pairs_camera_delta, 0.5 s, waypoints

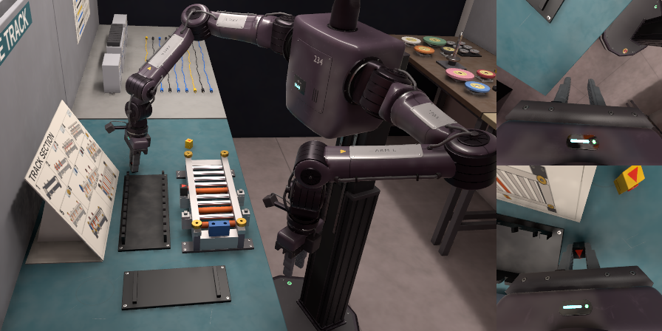R -386 1 1579, -19 86 48, -46 -51 73, 21. L 104 232 1073, -9 84 53, 67 -34 65, 33. Base. Camera 898, 8 -84 -53

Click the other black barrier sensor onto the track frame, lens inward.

R: position x=+13 y=-27 z=-34 rotation rx=-0.1 ry=+1.0 rz=+0.7 grip=-21 | L: position x=+0 y=+0 z=+0 | base forward=+0 left=+0 turn_left=+0.0
